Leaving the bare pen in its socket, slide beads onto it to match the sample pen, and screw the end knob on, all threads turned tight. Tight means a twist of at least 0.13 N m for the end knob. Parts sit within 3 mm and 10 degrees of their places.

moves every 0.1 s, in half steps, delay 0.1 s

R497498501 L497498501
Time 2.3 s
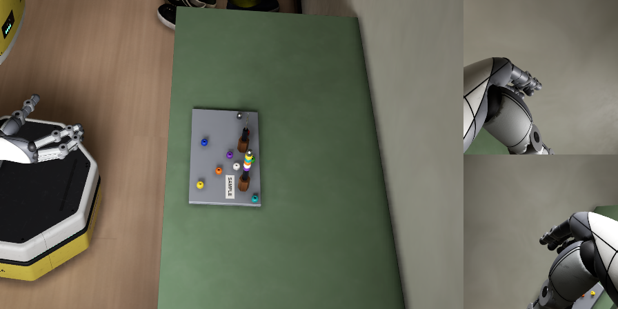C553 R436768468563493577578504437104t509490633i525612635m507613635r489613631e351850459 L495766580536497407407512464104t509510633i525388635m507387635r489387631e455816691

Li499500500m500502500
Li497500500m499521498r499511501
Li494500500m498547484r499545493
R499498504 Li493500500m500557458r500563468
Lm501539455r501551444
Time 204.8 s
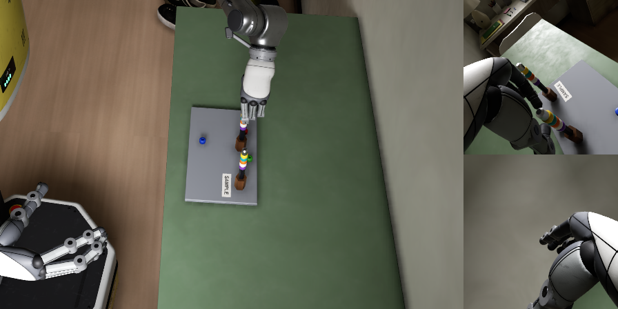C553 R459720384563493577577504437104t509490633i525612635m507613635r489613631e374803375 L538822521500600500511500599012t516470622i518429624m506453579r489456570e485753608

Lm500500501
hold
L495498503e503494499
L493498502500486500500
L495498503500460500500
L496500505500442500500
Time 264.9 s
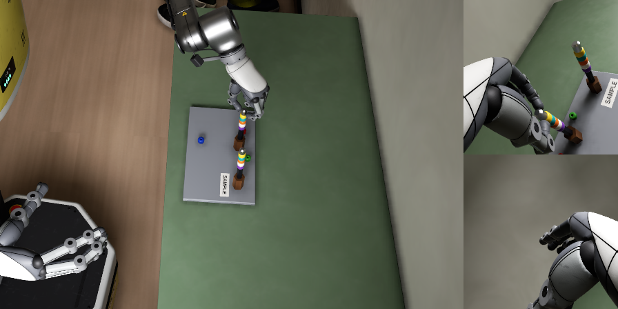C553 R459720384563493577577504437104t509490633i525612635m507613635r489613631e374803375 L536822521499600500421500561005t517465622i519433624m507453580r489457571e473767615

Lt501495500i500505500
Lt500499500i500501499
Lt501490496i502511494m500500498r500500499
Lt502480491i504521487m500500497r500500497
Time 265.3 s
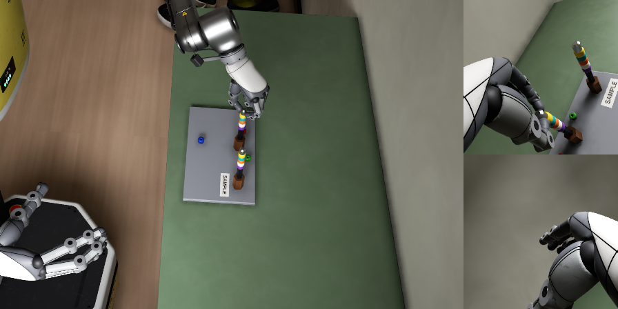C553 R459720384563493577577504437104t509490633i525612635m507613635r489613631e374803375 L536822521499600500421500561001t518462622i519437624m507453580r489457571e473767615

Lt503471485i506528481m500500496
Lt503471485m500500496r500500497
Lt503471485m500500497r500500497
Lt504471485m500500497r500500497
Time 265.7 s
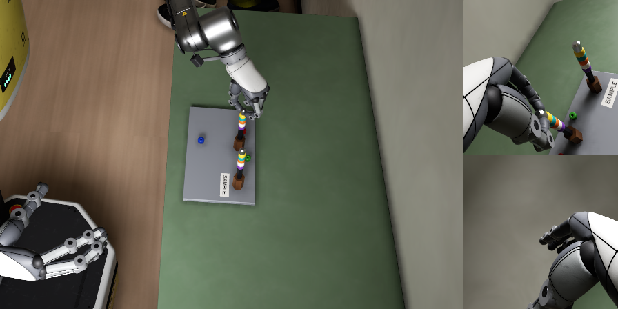C553 R459720384563493577577504437104t509490633i525612635m507613635r489613631e374803375 L536822521499600500421500561001t518462622i519437624m507453575r489456567e473767615

Lt503470485m500500497r500499497
Lt503471485m500500497r500499497
Lt503471485m500500497r500499497
L497498501501514498500t503471485m500500497r500499497
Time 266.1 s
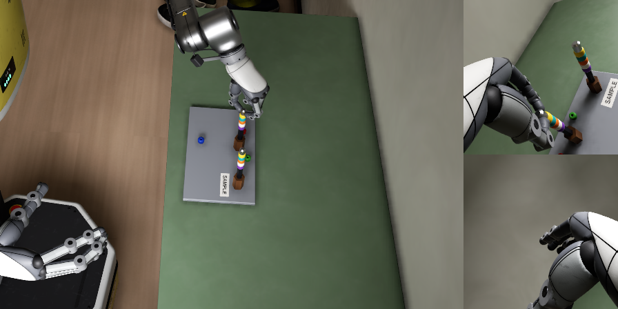C553 R459720384563493577577504437104t509490633i525612635m507613635r489613631e374803375 L536822521499600500421500561000t518462622i519437624m507453571r489455563e473767615

L499498502501526498500t503471485m500499498
L499498502500522500500t503471485m500499498r500499499
Lt503471485m500499499r500499499
Lt503471485m500499499
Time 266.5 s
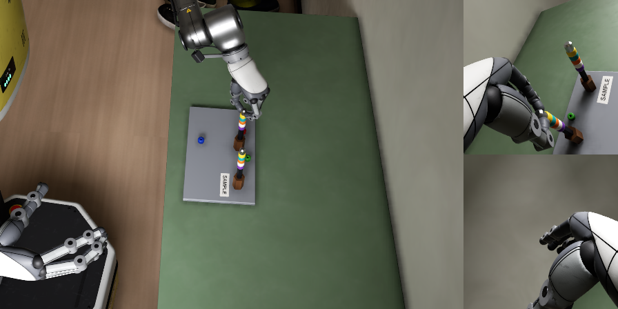C553 R459720384563493577577504437104t509490633i525612635m507613635r489613631e374803375 L536822521500600500430500571001t518461622i519437624m507452568r489454561e474764616

Lt503471485
L497498501500502500500t503471484
L497500501500516500500t503471484
L497500501500528500500t503471484
L497498501500524500500t503471485
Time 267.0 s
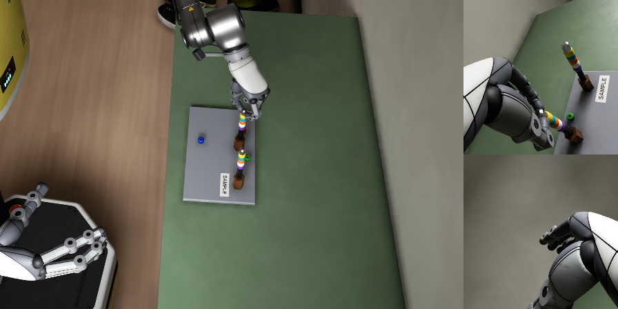C553 R459720384563493577577504437104t509490633i525612635m507613635r489613631e374803375 L536822521500600500437500578001t518461622i519437624m507451568r489454560e475761616

Lt503471485
Lt503471485
Lt503471484
L496500501500502500500t503471484
L496500501500514500500t503471484
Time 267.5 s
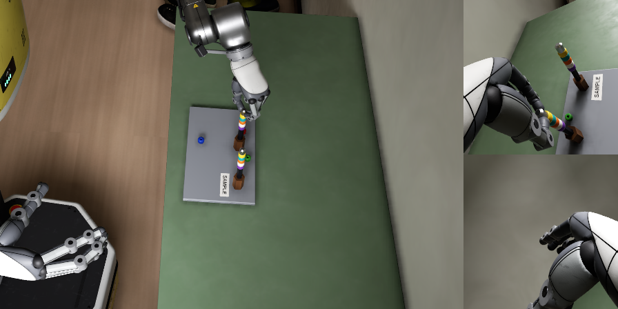C553 R459720384563493577577504437104t509490633i525612635m507613635r489613631e374803375 L536822521500600500441500581001t518461622i519436624m507451568r489454560e476759616

L497500501500528500500t503472484
L497500501500524500500t503472485
Lt503472485
Lt503471485
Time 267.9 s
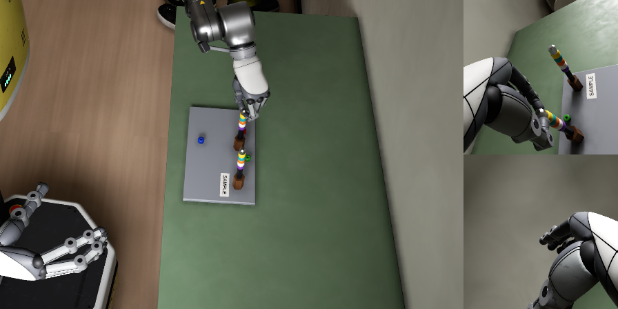C553 R459720384563493577577504437104t509490633i525612635m507613635r489613631e374803375 L537822521500600500452500588001t518461622i519437624m507451568r489454560e477755616

Lt503471485
L496500501500502500500t503472485
L496500499500510500500t503472485
L496500499500518500500t502472485e515476492
L496498501499516502500t502471485
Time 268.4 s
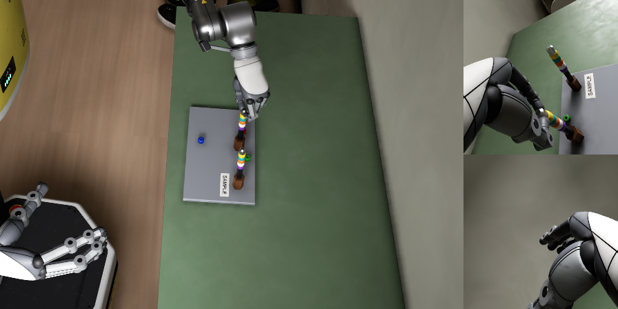C553 R459720384563493577577504437104t509490633i525612635m507613635r489613631e374803375 L537822521500600500456500590001t518461622i519437624m507451568r489454560e478755616

Lt502471485
Lt502472485
Lt502472484
Lt502472484
L496500499500510500500t502472484
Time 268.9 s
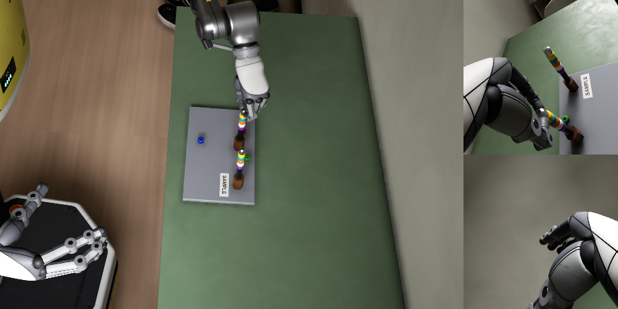C553 R459720384563493577577504437104t509490633i525612635m507613635r489613631e374803375 L537822521500600500460500592001t518461622i519436624m507451568r489454560e479751616

L496498499500518500500t502472484
L496498499500516500500t502471485
Lt502472485
Lt502472485
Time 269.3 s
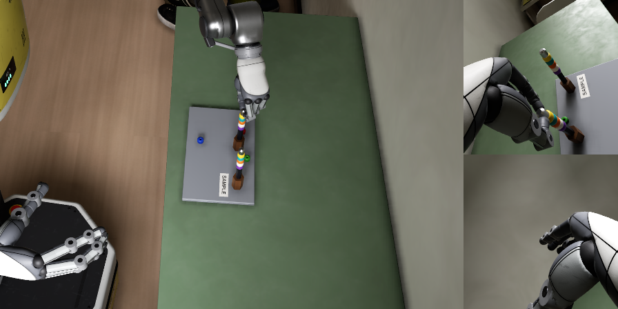C553 R459720384563493577577504437104t509490633i525612635m507613635r489613631e374803375 L537822521500600500468500595001t518461622i519437624m507451568r489454560e481750615

Lt502472485
Lt502472485i506529480
L496500501500510500500t502472485
L496500501500518500500t502472485
L496498501500516500500t502472485
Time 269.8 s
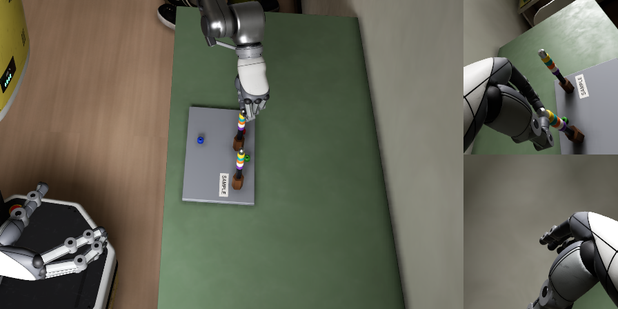C553 R459720384563493577577504437104t509490633i525612635m507613635r489613631e374803375 L537822521500600500474500597001t518461622i519437624m507451568r489454560e481749614

Lt502472485
Lt502472485
Lt502472485
Lt502472485
Lt501477489i505524485
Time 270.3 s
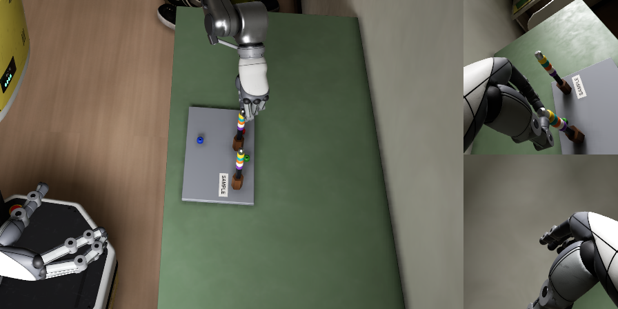C553 R459720384563493577577504437104t509490633i525612635m507613635r489613631e374803375 L537822521500600500477500597000t518461622i519437624m507451568r489454560e482748614

Lt500491496i502510495
Lt500501500i500499500
hold
Lt500501500i500499500
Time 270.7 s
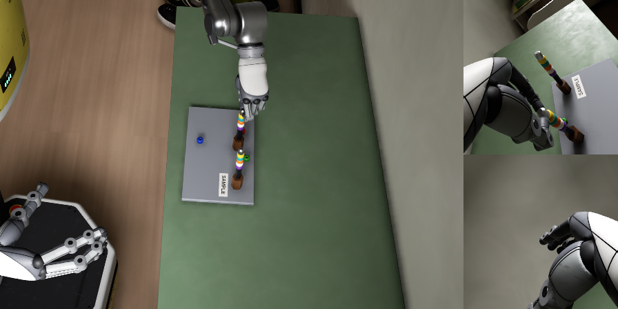C553 R459720384563493577577504437104t509490633i525612635m507613635r489613631e374803375 L536822521500600500477500597002t518462622i518435624m507451568r489454560e482748614

Lt500501500i500499500
Lt500503500i500497500
Lt499506500i499494500m500501503r500501503
Lt499506500m500502507r500501506
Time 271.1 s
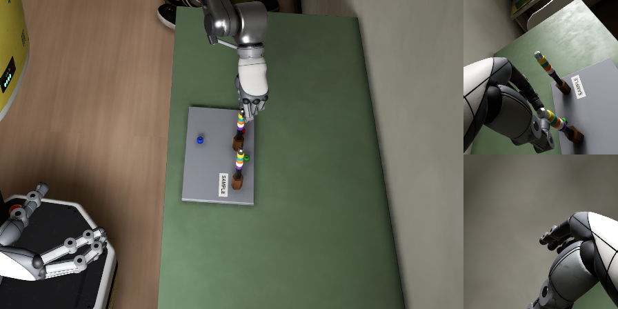C553 R459720384563493577577504437104t509490633i525612635m507613635r489613631e374803375 L536822521500600500477500597006t517464622i518433624m507451568r489454560e482748614

Lm500502508r500501506
Li500499499m500500507r500501506
Li500500499m500500505r500501505
Lr500501504
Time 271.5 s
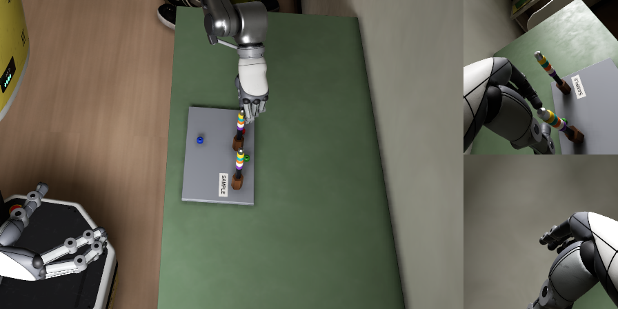C553 R459720384563493577577504437104t509490633i525612635m507613635r489613631e374803375 L536822521500600500477500597012t516469622i518429624m507453578r489456569e482748614

L497500501m500500502
hold
hold
hold
L494498500
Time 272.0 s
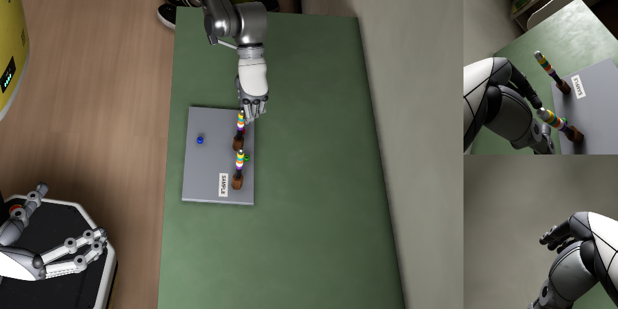C553 R459720384563493577577504437104t509490633i525612635m507613635r489613631e374803375 L536822521500600500477500597012t516469622i518429623m507453580r489456571e482749614

L489498501502494501500
L489498502502462501500e475546513
L493498502501426498500e456582517
L495500503499406497500
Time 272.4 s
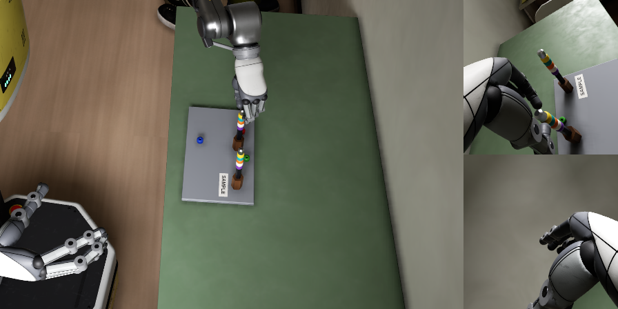C553 R459720383563493577577504437104t509490633i525612635m507613635r489613631e374803375 L535822521499600501460498592012t516469622i518429623m507453580r489456571e480752615

L497498501499404496500
L498498499499434497500
L501498498499472497500
L500498500501494498500
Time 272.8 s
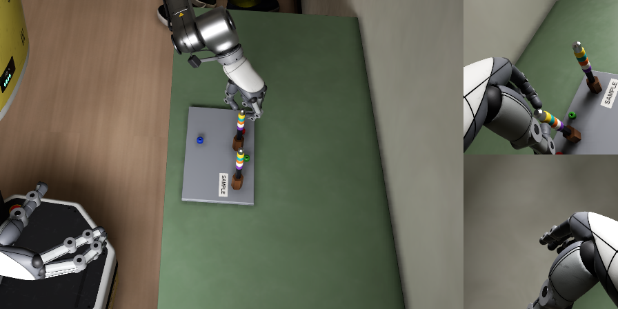C553 R459720384563493577577504437104t509490633i525612635m507613635r489613631e374803375 L535822521499600500418500558012t516469622i518429623m507453580r489456571e472769615

hold
hold
L497500503
Lt500498500i500501500
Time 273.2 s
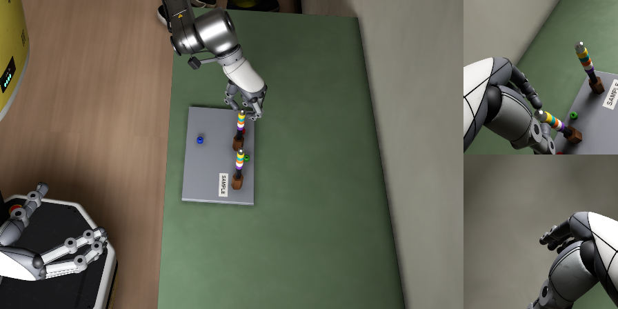C553 R459720384563493577577504437104t509490633i525612635m507613635r489613631e374803375 L535822521500600500418500557012t516469622i518429623m507453580r489456571e472769614

L497500501t501495500i501505500
L497500501t501495500
Lt501495500i501505500
Lt501495500i500505500
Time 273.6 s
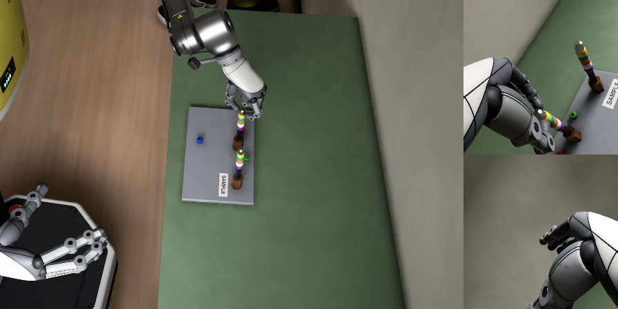C553 R459720384563493577577504437104t509490633i525612635m507613635r489613631e374803375 L535822521500600500418500557004t517464622i519434624m507453580r489456571e472770614

Lt501495500i500505500
Lt500499500i500501500
Lt501489495i502510494m500500499r500500499
Lt502478489i504521487m500500497r500500497
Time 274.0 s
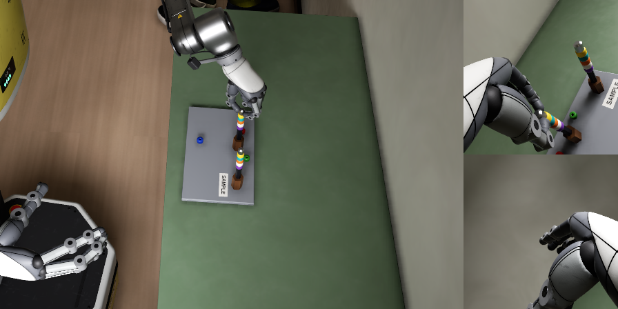C553 R459720384563493577577504437104t509490633i525612635m507613635r489613631e374803375 L535822521500600500418500557001t518461622i519436624m507453580r489456571e472770614

Lt503471485i506527482m500500496
Lt503471485r500500497
Lt504470485i505528482m500500497r500500497
Lt504470485m500500497r500500497
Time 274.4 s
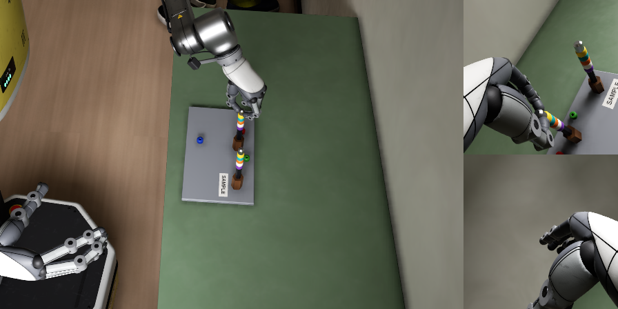C553 R459720384563493577577504437104t509490633i525612635m507613635r489613631e374803375 L535822521500600500418500557000t518461622i519436624m507453576r489456567e472770614

Lt504471484i506528481m500500497r500499497
Lt504471484m500500497r500499497
L497500501500502500500t503471484m500500497r500499497
L499498502500514500500t503471484m500500497r500499497
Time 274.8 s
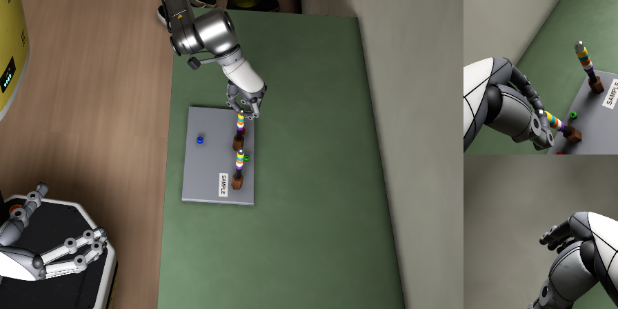C553 R459720384563493577577504437104t509490633i525612635m507613635r489613631e374803375 L535822521500600500418500557000t518461623i519436624m507453572r489455563e472770614

L499498502500526500500t503471484m500499497
L499498502500522500500t503471484r500499499
Lt503471484m500499499r500499499
Lt503471484m500499499
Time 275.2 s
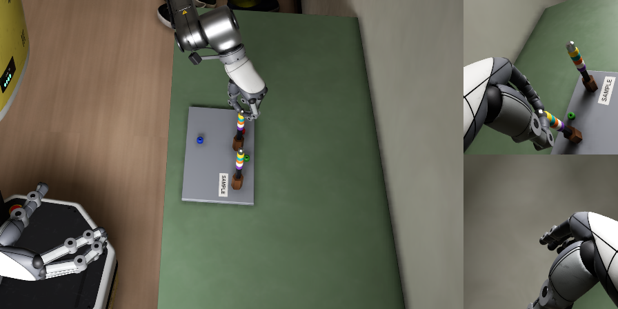C553 R459720384563493577577504437104t509490633i525612635m507613635r489613631e374803375 L535822521500600501427500568000t518461623i519436624m507452568r489454561e473766616

Lt503471484
L497498501500502500500t503471484
L497498501500516500500t503471484
L497500501500528500500t503471484
L497500501500522500500t503471484
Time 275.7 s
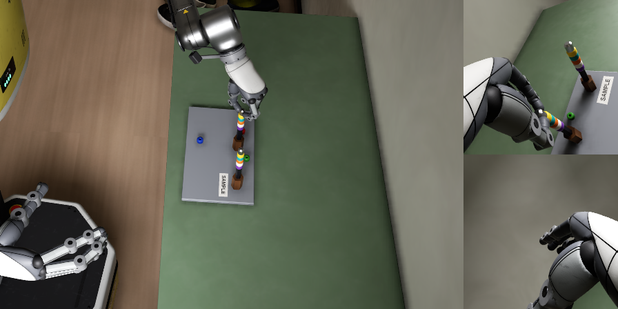C553 R459720384563493577577504437104t509490633i525612635m507613635r489613631e374803375 L535822521500600501429500571001t518461623i518436624m507451567r489454560e473765616

Lt503471484
Lt503471484
Lt503471484
L496500501500504500500t503471484
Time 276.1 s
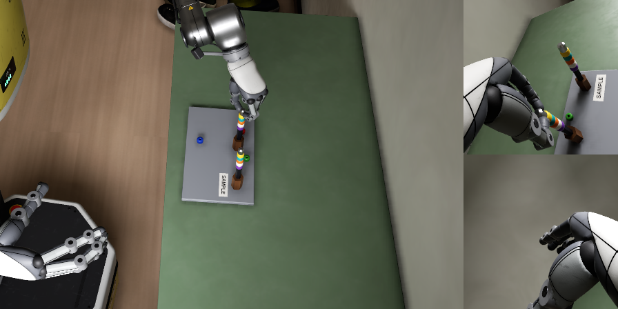C553 R459720384563493577577504437104t509490633i525612635m507613635r489613631e374803375 L535822521501600501436500577001t518460622i518436624m507451567r489454560e474762616

L496500501500518500500t503471484
L496500501499528502500t503471484
L496500501499522502500t503471484
Lt503471485
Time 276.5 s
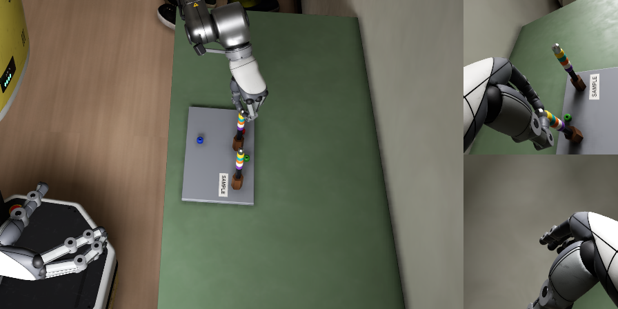C553 R459720384563493577577504437104t509490633i525612635m507613635r489613631e374803375 L535822521500600500446500584001t518460622i519436624m507451567r489454560e476759617

Lt503471485
Lt503471485
L494500500500504500500t503471484
L494500500500512500500t503471484
L496500501500518500500t503471484
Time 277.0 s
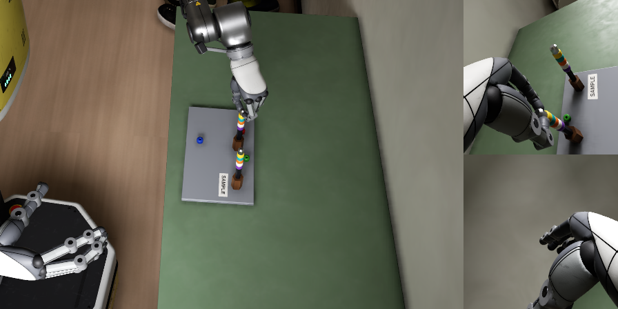C553 R459720384563493577577504437104t509490633i525612635m507613635r489613631e374803375 L535822521500600500449500586000t518460623i518436624m507451567r489454560e476757617

L496500501500514500500t503471484
Lt503471484
Lt503471484
Lt503471484
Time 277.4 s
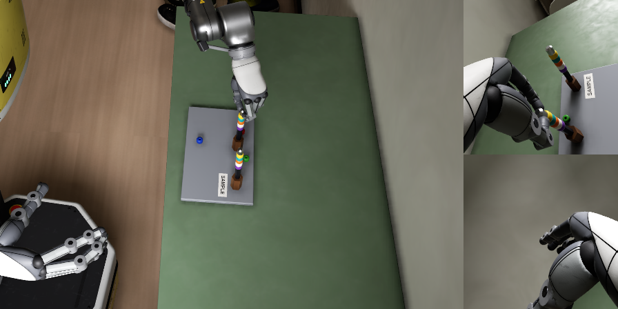C553 R459720384563493577577504437104t509490633i525612635m507613635r489613631e374803375 L535822521501600500455500589001t518460623i518436624m507451567r489454560e477756617

L496500501500504500500t503471484
L496500501500512500500t503471484
L496500501500518500500t502471484
L494500500500514500500t502471484
Lt502471484
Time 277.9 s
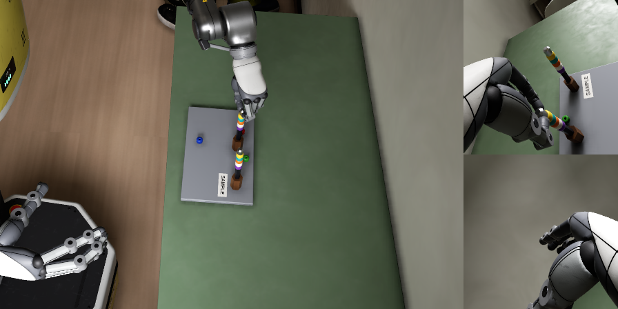C553 R459720384563493577577504437104t509490633i525612635m507613635r489613631e374803375 L535822521501600500461500592001t518460623i518436624m507451567r489454560e478754616

Lt502471484
Lt502472484
Lt502471484
L496500501501504503500t502471484
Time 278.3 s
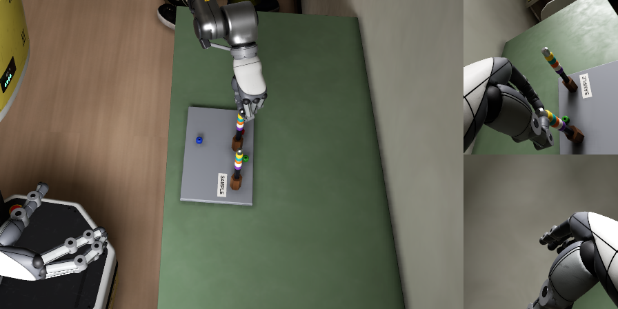C553 R459720384563493577577504437104t509490633i525612635m507613635r489613631e374803375 L535822521501600500463500593001t518460623i518436624m507451567r489454560e478754616

L496500501501512503500t502471484
L496500501500518500500t502472485
L496500501500514500500t502472485
Lt502472485i506529480
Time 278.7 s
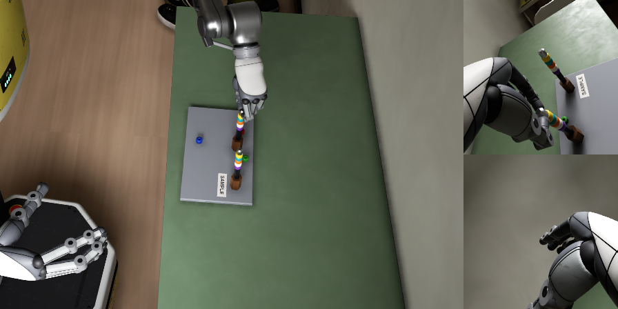C553 R459720384563493577577504437104t509490633i525612635m507613635r489613631e374803375 L535822521500600500471500596000t518460622i518436624m507451567r489454560e480752615

Lt502472485
L494500500500502500500t502472485
Lt502472485
Lt502472485
Lt501478489i505523486
Lt500492497i501509496
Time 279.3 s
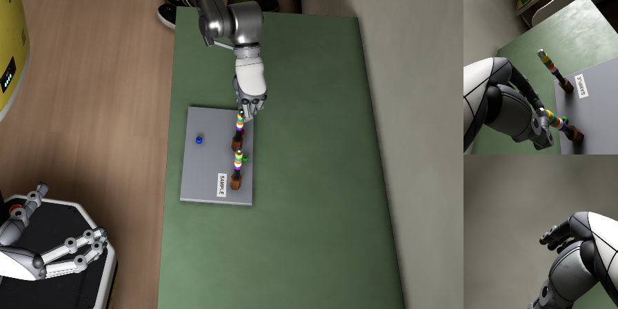C553 R459720384563493577577504437104t509490633i525612635m507613635r489613631e374803375 L535822521500600500472500596000t518460622i519436624m507451567r489454560e480752615

Lt500501500i500499500
hold
Lt500501500i500499500
Lt500501500i500499500
